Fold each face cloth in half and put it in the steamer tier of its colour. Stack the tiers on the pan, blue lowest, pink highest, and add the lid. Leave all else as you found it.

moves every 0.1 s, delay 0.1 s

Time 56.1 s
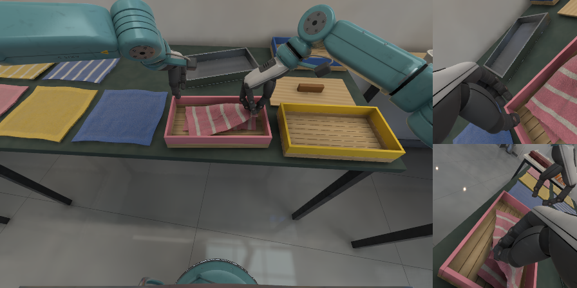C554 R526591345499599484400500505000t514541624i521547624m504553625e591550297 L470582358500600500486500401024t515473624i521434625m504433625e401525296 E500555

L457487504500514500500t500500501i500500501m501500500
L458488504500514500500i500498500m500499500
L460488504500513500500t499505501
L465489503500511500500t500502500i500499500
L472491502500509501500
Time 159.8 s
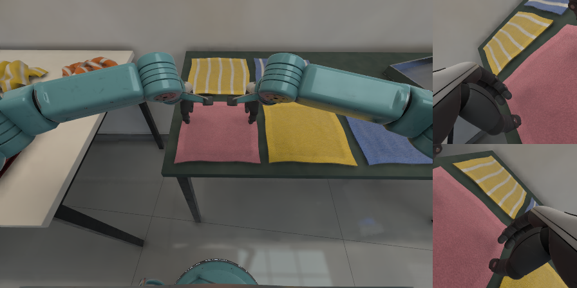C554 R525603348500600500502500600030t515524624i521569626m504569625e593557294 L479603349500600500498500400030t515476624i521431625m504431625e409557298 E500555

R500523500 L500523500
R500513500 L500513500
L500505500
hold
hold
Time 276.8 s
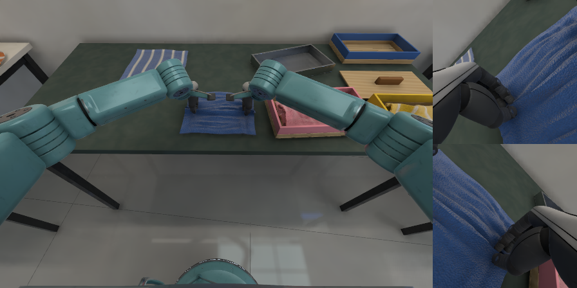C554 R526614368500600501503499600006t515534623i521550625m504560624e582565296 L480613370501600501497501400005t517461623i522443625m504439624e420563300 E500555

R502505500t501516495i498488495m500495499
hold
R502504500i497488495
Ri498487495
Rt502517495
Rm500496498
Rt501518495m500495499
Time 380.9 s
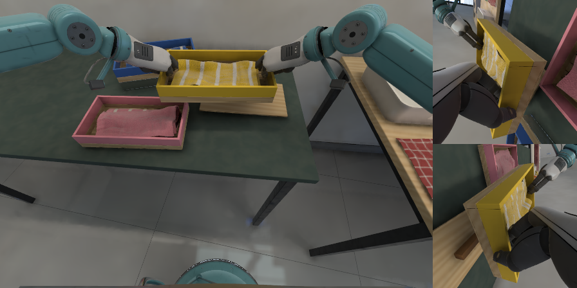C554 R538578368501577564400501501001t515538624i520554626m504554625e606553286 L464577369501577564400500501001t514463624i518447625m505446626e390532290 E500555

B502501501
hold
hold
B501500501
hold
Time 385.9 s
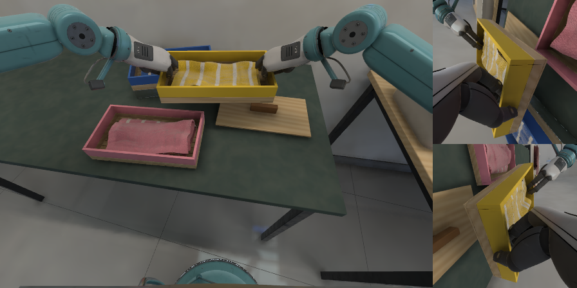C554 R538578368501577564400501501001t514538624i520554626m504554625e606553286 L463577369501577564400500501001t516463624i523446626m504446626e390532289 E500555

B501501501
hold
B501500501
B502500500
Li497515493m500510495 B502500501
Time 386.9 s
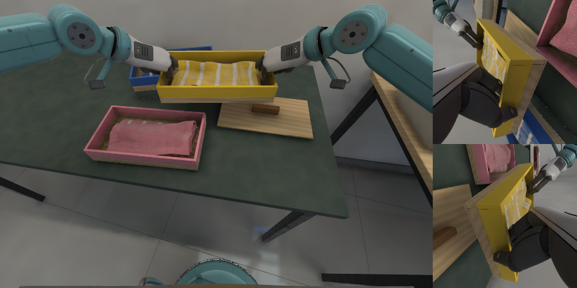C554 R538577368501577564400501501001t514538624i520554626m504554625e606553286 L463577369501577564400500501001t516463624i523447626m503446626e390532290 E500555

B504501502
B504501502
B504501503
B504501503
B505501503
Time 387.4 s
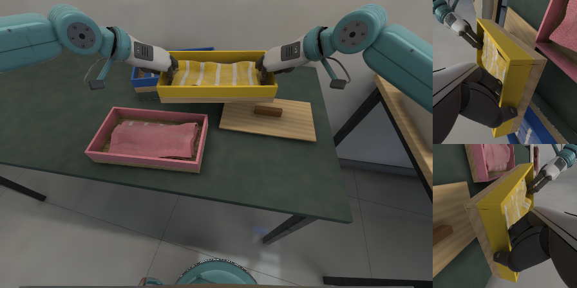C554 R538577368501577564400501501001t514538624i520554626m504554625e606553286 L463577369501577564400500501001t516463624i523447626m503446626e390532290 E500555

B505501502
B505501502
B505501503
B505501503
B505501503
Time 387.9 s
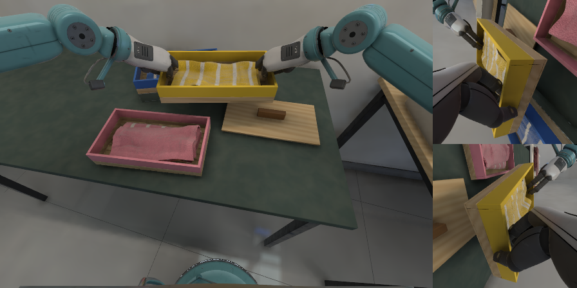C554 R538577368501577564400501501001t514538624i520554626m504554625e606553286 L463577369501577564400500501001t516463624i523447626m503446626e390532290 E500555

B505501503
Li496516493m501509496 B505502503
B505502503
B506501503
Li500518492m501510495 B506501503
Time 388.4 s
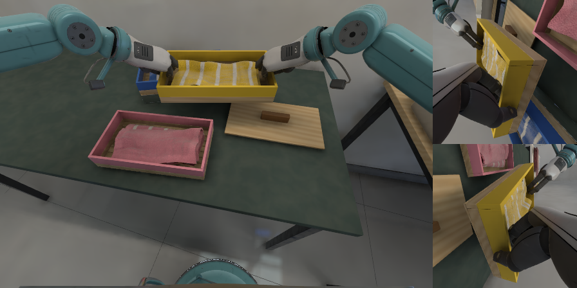C554 R538577368501577564400501501001t514538624i520554626m504554625e606553286 L463577369501577564400500501001t515462624i519446626m503446626e390532289 E500555

Rt499521491i499480490 B505501503
B504501502
B504501502
B505501503
B505501503
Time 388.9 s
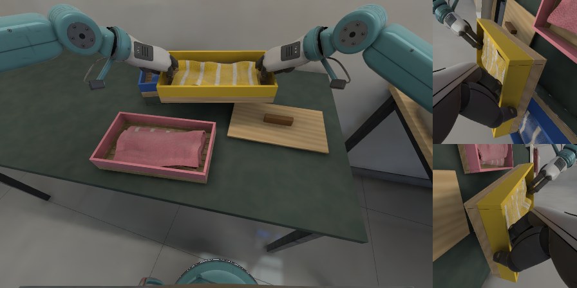C554 R538577368501577564400501501001t514538624i521553626m504554625e606553287 L463577369501577564400500501001t516463624i522447626m503446626e390532290 E500555

B504501502
B504501502
B504501502
B503501502
B503501502
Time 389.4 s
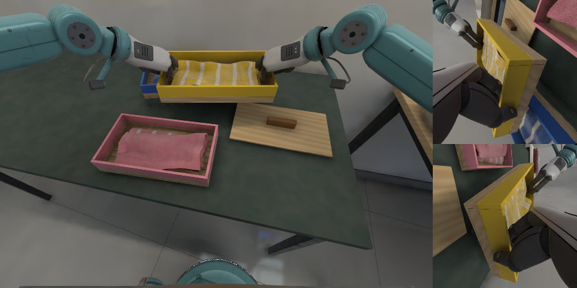C554 R538578368501577564400501501001t514538624i521553626m504554625e606553286 L464577369501577564400500501001t516463624i522447626m503446626e390532289 E500555

B503501502
B503501501
hold
B502500501
hold
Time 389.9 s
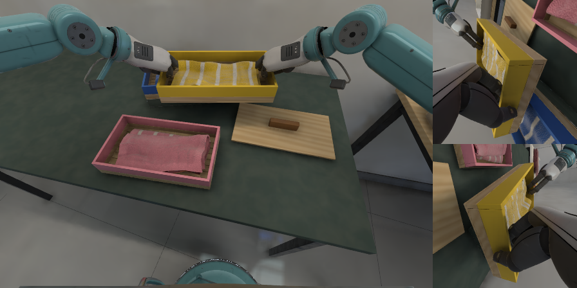C554 R538578368501577564400501501001t514538624i521553626m504554625e606553286 L464577369501577564400500501001t516463624i522447626m503446626e390532289 E500555

hold
hold
hold
hold
B501501501
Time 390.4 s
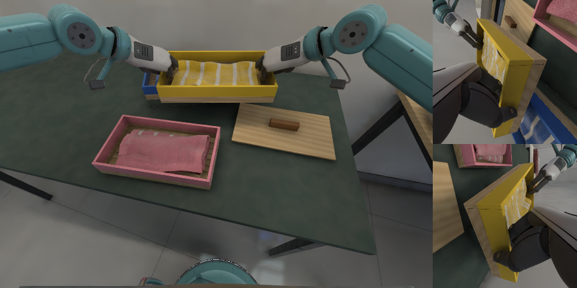C554 R538577368501577564400501501001t514538624i521553626m504554625e606553286 L464577369501577564400500501001t516463624i522447626m503446626e390532289 E500555

hold
B502500501
hold
B502500501
B502501501
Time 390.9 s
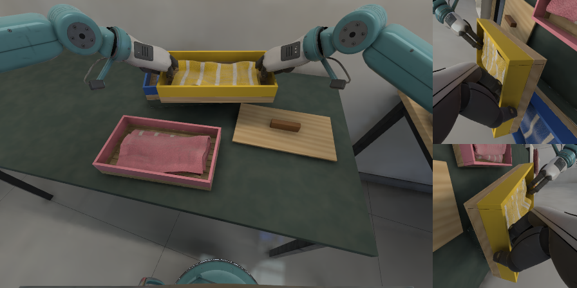C554 R538578368501577564400501501001t514538624i521553626m504554625e606553286 L464577369501577564400500501001t516463624i522447626m503446626e390532289 E500555

B503501502
B503501502
B503501502
B503501501
B504501502
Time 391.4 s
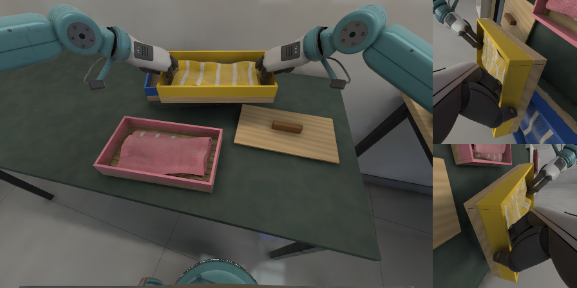C554 R538578368501577564400501501001t514538624i521553626m504554625e606553286 L464577369501577564400500501001t516463624i522447626m503446626e390532290 E500555

B504501502
B504501502
B504501502
B505501503
B505501503
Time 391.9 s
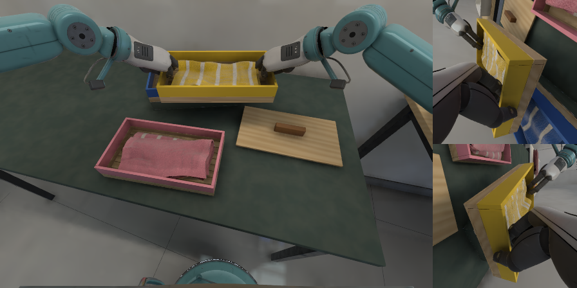C554 R538577368501577564400501501001t514538624i521553626m504554625e606553287 L464577369501577564400500501001t516463624i522447626m503446626e390532290 E500555

B505501503
B505501503
B505501503
B505501503
B505502503
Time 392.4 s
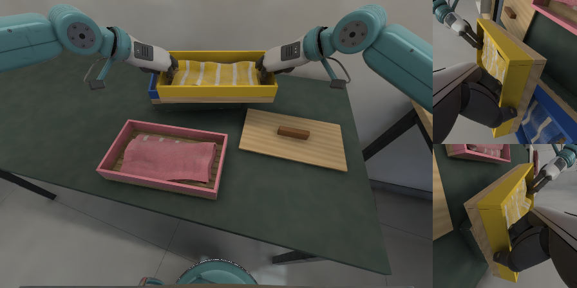C554 R538578368501577564400501501001t514538624i521553626m504554625e606553286 L464577369501577564400500501001t516463624i522447626m503446626e390532290 E500555

B505502503
B506501503
B506501502
B505501502
B505501503
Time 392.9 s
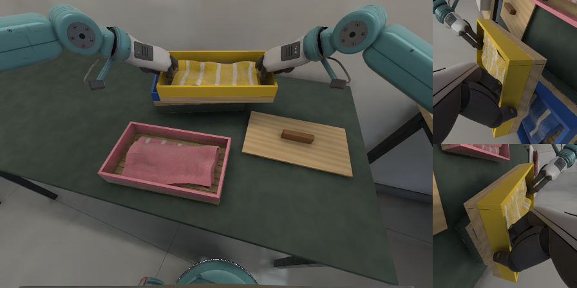C554 R538578368501577564400501501001t514538624i521553626m504554625e606553286 L464577369501577564400500501001t516463624i522447626m503446626e390532289 E500555

Lt500478490m502511494 B505501503
B505501503
B504501503
B504501502
B504502502
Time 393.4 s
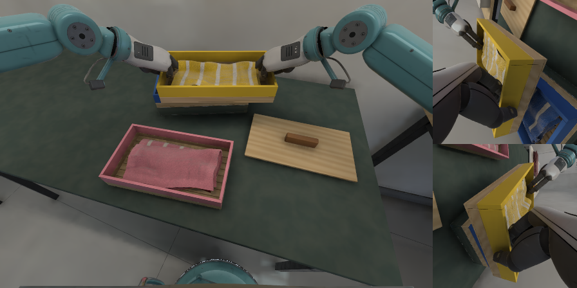C554 R538578368501577564400501501001t514538624i521553626m504554625e606553286 L464577369501577564400500501001t516463624i522447626m505446626e390532289 E500555

B504501502
B504501502
B504501502
B503501502
B503501502
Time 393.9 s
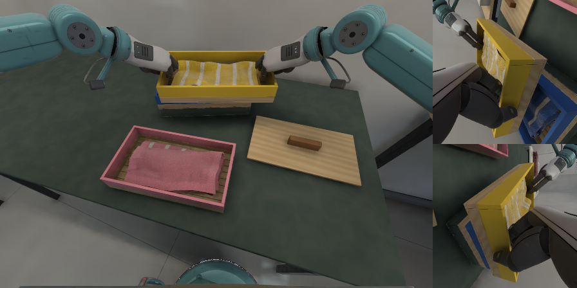C554 R538578368501577564400501501001t514538624i521553626m504554625e606553286 L464577369501577564400500501001t516463624i522447626m505446626e390532289 E500555

hold
B502500501
hold
B502500501
hold
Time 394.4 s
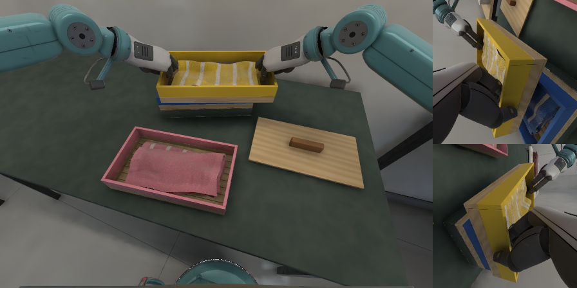C554 R538578368501577564400501501001t514538624i521553626m504554625e606553286 L464577369501577564400500501001t516463624i522447626m505446626e390532289 E500555

Rt500521491i499481491
B501501500
hold
hold
B500500501
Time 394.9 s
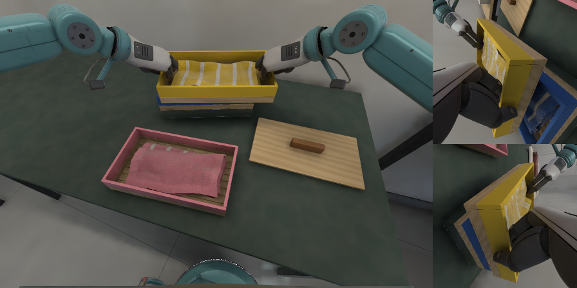C554 R538578368501577564400501501001t514538624i520554626m504554625e606553286 L464577369501577564400500501001t516463624i522447626m505446626e390532289 E500555

B501500501
hold
B502500501
B503501502
B503501502
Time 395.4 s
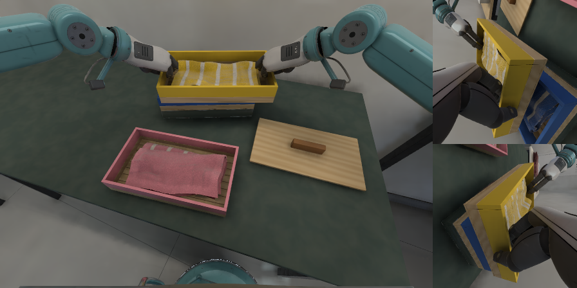C554 R538578368501577564400501501001t514538624i520554626m504554625e606553286 L464577369501577564400500501001t516463624i522447626m505446626e390532289 E500555

B503501502
B503501502
B504501502
Lt501477491m499510495 B504501502
B504501502
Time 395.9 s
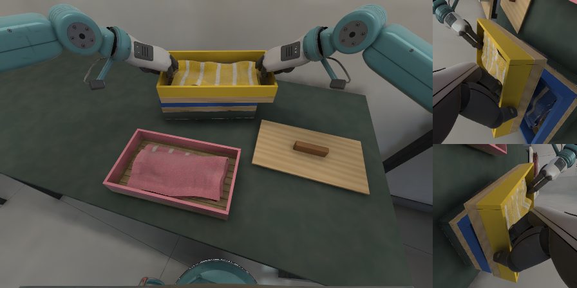C554 R538577368501577564400501501001t514538624i520554626m504554625e606553286 L464577369501577564400500501001t516463624i522447626m505446626e390532290 E500555

B504501502
B505501502
B505501503
B505501503
B505501503
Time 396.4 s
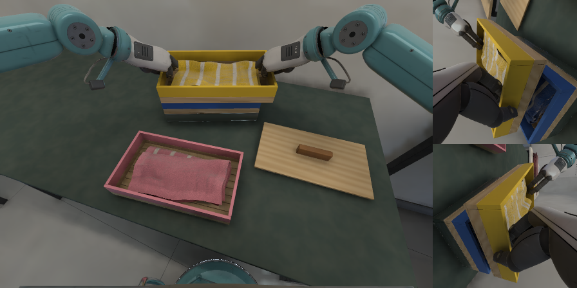C554 R538578368501577564400501501001t514538624i520554626m504554625e606553286 L464577369501577564400500501001t516463624i522447626m503446626e390532289 E500555

B505501503
B505501503
B505501503
B505502503
B505502503
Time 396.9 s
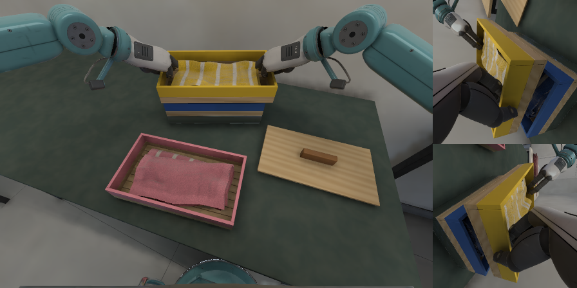C554 R538578368501577564400501501001t514538624i520554626m504554625e606553286 L464577369501577564400500501001t516463624i522447626m503446626e390532289 E500555

B505501502
B505501502
B505501503
B505501503
B505501503
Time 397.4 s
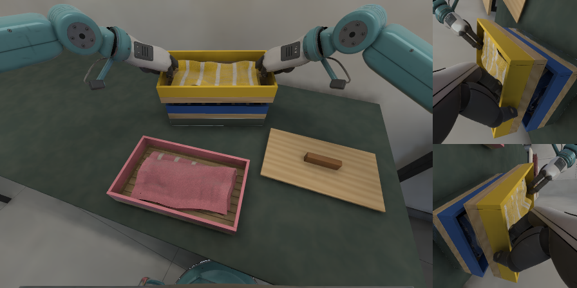C554 R538578368501577564400501501001t514538624i520554626m504554625e606553286 L463577369501577564400500501001t516463624i522447626m503446626e390532289 E500555

B504501502
Lt501477490i497519491 B504501502
B504501502
B503501502
B503501502
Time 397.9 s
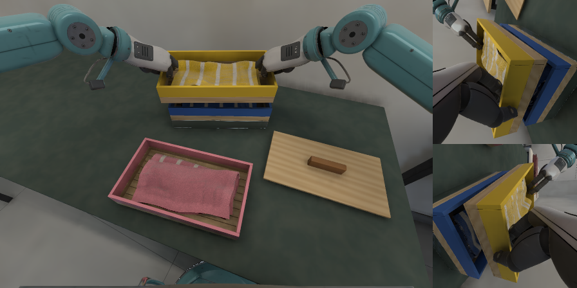C554 R538578368501577564400501501001t514538624i520554626m504554625e606553286 L464577369501577564400500501001t516463624i523447626m503446626e390532289 E500555

hold
B502500501
B502500501
hold
B501501501
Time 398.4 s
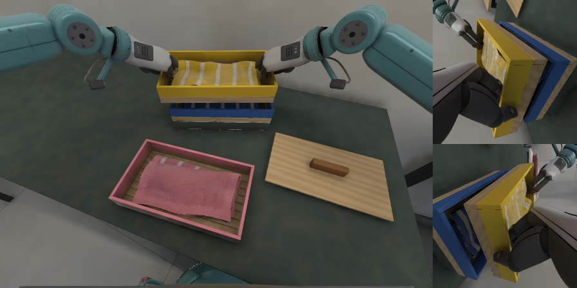C554 R538578368501577564400501501001t514538624i520554626m504554625e606553286 L464577369501577564400500501001t516463624i523447626m503446626e390532289 E500555

hold
hold
hold
hold
R502502500 L502502501
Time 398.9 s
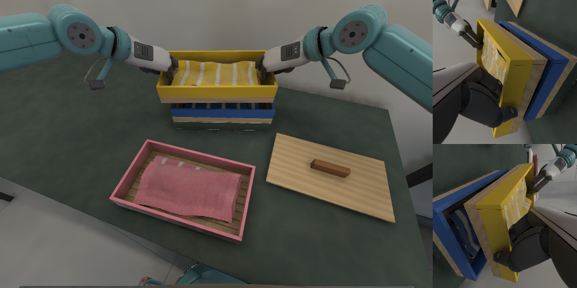C554 R538578368501577564400501501001t514538624i520554626m504554625e606553286 L464577369501577564400500501001t516463624i523447626m503446626e390532289 E500555

R504505500500501500500 L504505502500501500500
R506507500 L506507502
R506506499500501500500 L505506502500501500500
R505505499500501500500 L505506502500501500500
R505505500 L505505502500501500500
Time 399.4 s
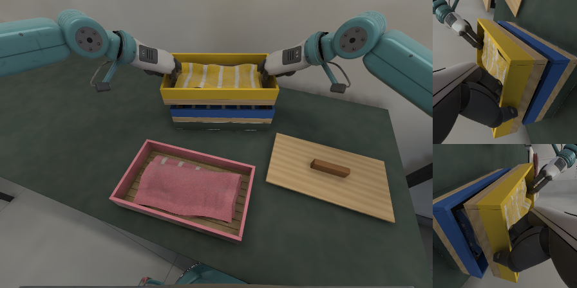C554 R540580368502577564400500502001t514537624i520553626m504554625e607554284 L466580370502577564400500502001t516463624i523447626m503447625e392534291 E500555

R506506500500501500500 L505505502
R505505499 L505505502500501500500
R503503499 L503504501
hold
hold
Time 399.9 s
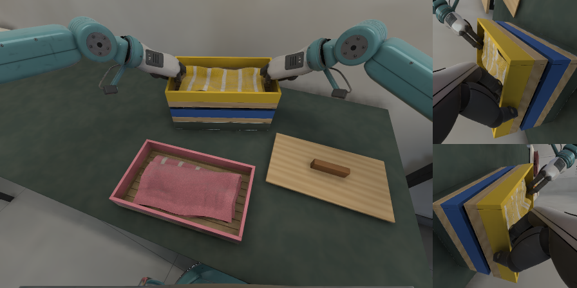C554 R542583368502577564400500503001t514537624i520553626m504554625e608555283 L468583371503577564400500504001t516463624i523447626m503447625e394535293 E500555

hold
R500500500
R500501500 L500501500
R500502500 L500502500
R500502500 L500503500
R500503500 L499502500
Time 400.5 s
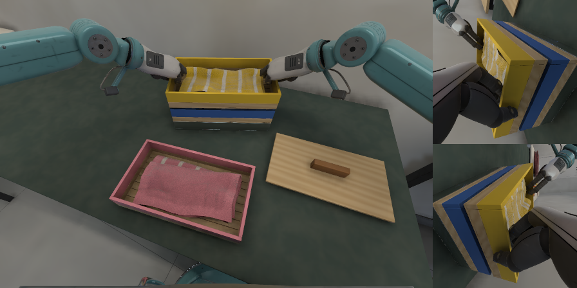C554 R542584368502577564400500503001t514537624i520553626m504554625e608556283 L468584371503577564400500504001t516463624i523447626m503447625e394536293 E500555

R500503499 L499502500
R500502499 L500502500
R500502500 L500502499
R500502500 L500502499
R500502500 L499502500
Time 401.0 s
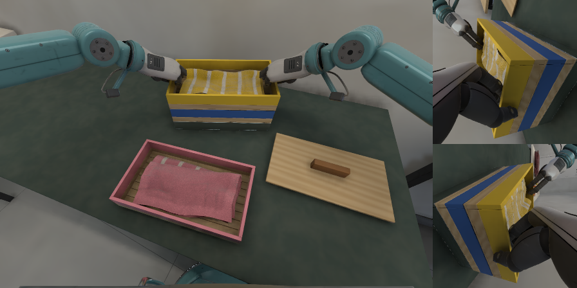C554 R542586368502577564400500503001t514537624i520553626m504554625e608557283 L468585371503577564400500504001t516463624i523447625m503447625e394537293 E500555

R500502499 L499502500
hold
R500501500500501499500 L500502500
hold
hold
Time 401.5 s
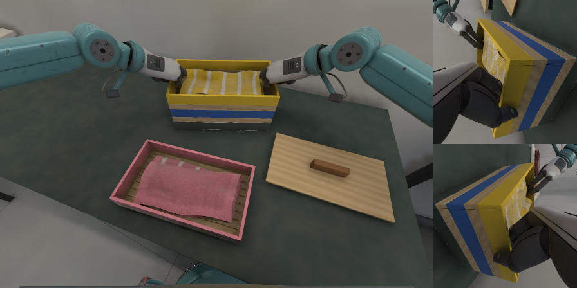C554 R542586368503577564400501504001t514537624i520553626m504554625e608557283 L468585371503577564400500504001t516463624i523448625m503447625e394537293 E500555

hold
L500500500
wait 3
L500500500t500476489i497519490
hold
hold
Li499517492
hold
R501501500t500511496i500491496m500496498 Lt500487496i500509497m501505498
Rt500501500i500499500m500499500 Lt499500500i499501500m500501500
Rt500499500i500501500m500501500 Lt499501500i498499500m500499500
Rt500498500i500501500m500502500 Lt500501499i499499499m500498499
